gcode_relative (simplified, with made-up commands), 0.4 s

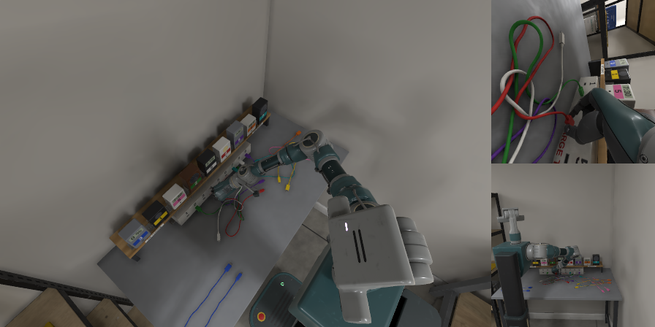R 613 -132 36, 60 1 -80, 1 100 3, 6, tips 15 32 125, 16 60 126, 7 45 62, -11 43 56, -22 42 51. Base. Camera 173 202 1119, 34 -43 -83, -79 -62 0

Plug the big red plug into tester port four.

G91 G1 X5.5 Y0.0 Z1.2 A-0.4 B0.3 C0.5 S0.0
